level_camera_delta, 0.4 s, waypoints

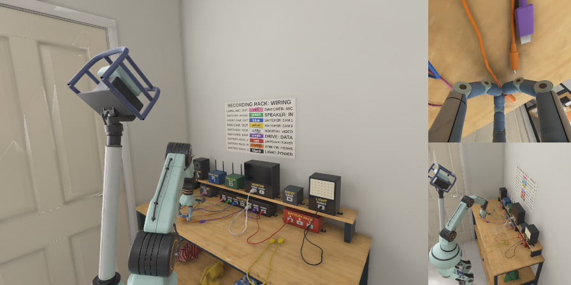R -191 613 1157, -14 99 -5, -46 -11 -88, 2, tips 0 -4 131, 11 7 132, -8 4 130. Base. Camera 628, -1 15 99, 100 5 0

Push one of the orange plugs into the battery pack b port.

R500476500500500500498t500504497i493495496m505498496
